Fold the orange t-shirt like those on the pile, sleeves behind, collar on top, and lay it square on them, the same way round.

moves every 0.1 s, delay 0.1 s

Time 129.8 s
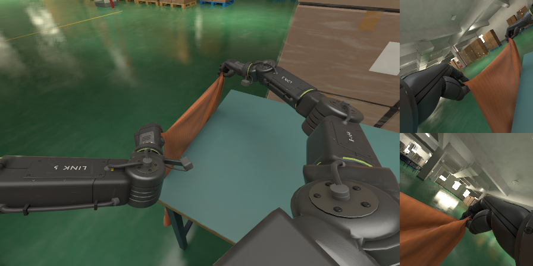C546 R524590428448577538447437556000t507544600i519544605m502550608r490540603l477542592e579567329 L474590335501582558528555421000t513455600i518448606m502457604r489458603l477457592e411543266 E465545

R521518487494495492500 L522519487488500497500e519497511
R522518487494495492500 L522520487488500497500e519503511
R522519487494495492500 L522520488488500497500e517506510
R522520487494496492500 L522520488488500497500e517510510
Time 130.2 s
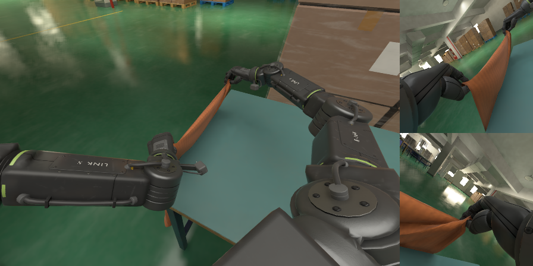C546 R532596424454584529438446557000t507544600i519544605m502551608r490540602l477542592e583566327 L482597330504589545531542415000t513455600i518448606m502457604r489458603l477457592e418541270 E465545

R521520487494496492500 L522520488488500496500e516510509
R518517488495496493500 L519517489490500497500e512510507
R514513490496497495500 L514514491492499497500
R509507493497498497500 L509508494495500499500
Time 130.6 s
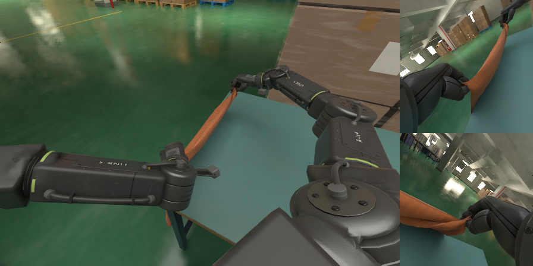C546 R539604420460589522431455557000t507544600i519544605m502551608r490540602l477542592e584566326 L489604327507594533532529410000t513455600i518448606m502457604r489458603l477457592e423544273 E465545

hold
hold
hold
R499499498
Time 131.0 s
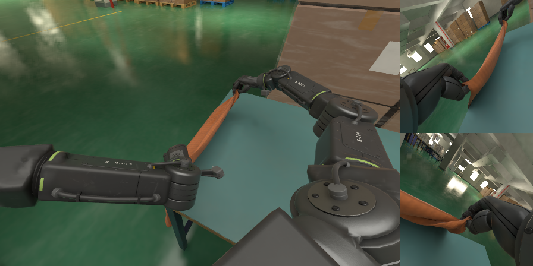C546 R541605419462590519430458558000t507544600i519544605m502551608r490540602l477542592e584566326 L490605326508595530533526409000t513455600i518448606m502457604r489458603l477457592e425545274 E465545

hold
hold
hold
hold
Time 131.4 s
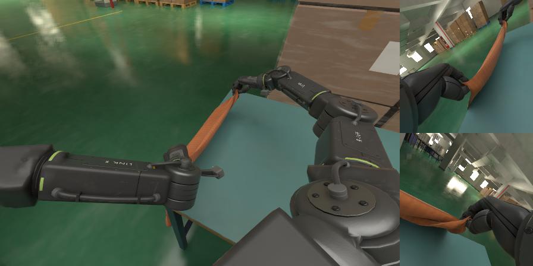C546 R541605419462590519430458558000t507544600i519544605m502551608r490540603l477542592e584566326 L490605326508595530532526409000t513455600i518448606m502457604r489458603l477457592e425545274 E465545

hold
hold
hold
hold
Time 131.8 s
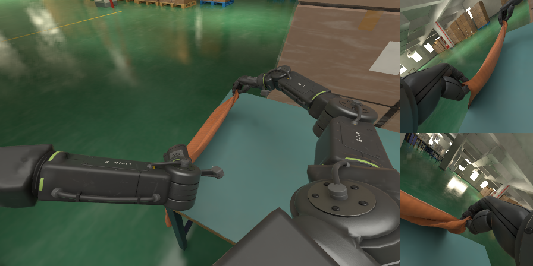C546 R541605419462590519430458558000t507544600i519544605m502551608r490540602l477542592e584566326 L490605326508595530532526409000t513455600i518448606m502457604r489458603l477457592e425545274 E465545

hold
hold
hold
hold
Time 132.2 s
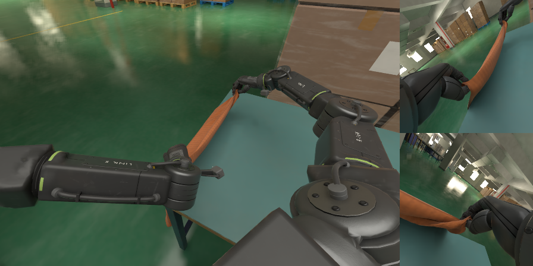C546 R541605419462590519430458558000t507544600i519544605m502551608r490540603l477542592e584566326 L490605326508595530532526409000t513455600i518448606m502457604r489458603l477457592e425545274 E465545

hold
hold
hold
hold
hold
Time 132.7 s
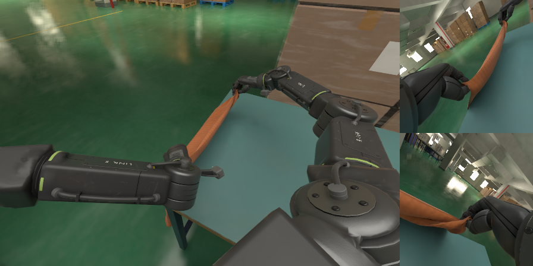C546 R541605419462590519430458558000t507544600i519544605m502551608r490540602l477542592e584566326 L490605326508595530532526409000t513455600i518448606m502457604r489458603l477457592e425545274 E465545

hold
hold
hold
hold
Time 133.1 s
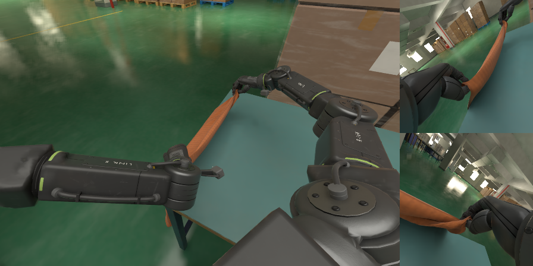C546 R541605419462590519430458558000t507544600i519544605m502551608r490540603l477542592e584566326 L490605326508595530532526409000t513455600i518448606m502457604r489458603l477457592e425545274 E465545

hold
hold
hold
hold
hold
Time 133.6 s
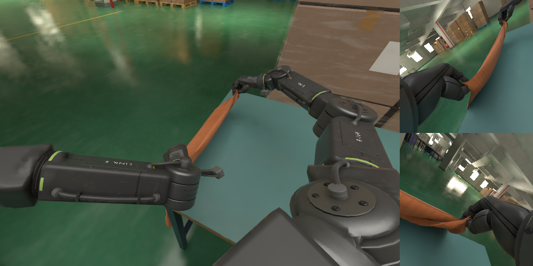C546 R541605419462590519430458558000t507544600i519544605m502551608r490540603l477542592e584566326 L490605326508595530532526409000t513455599i518448606m502457604r489458603l477457592e425545274 E465545

hold
hold
B499500500
B498499500
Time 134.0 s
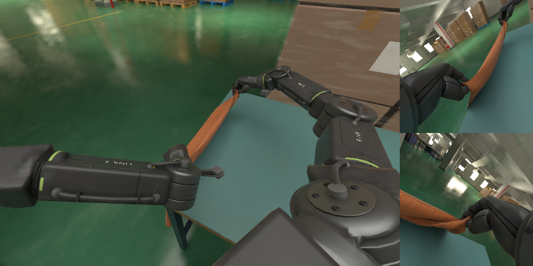C546 R541605419462590519430458558000t507544600i519544605m502551608r490540602l477542592e584566326 L490605326508595530532526409000t513455599i518448606m502457604r489458603l477457592e425545274 E465545

B498499500
B498499500
B497499500
B496498500
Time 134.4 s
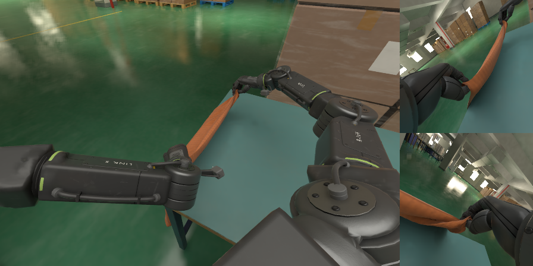C546 R541605419462590519430458558000t507544600i519544605m502551608r490540603l477542592e584566326 L490605326508595530532526409000t513455599i518448606m502457604r489458603l477457592e425545274 E465545

B496498500
R501498498 B496498500
B496498500
B495497500
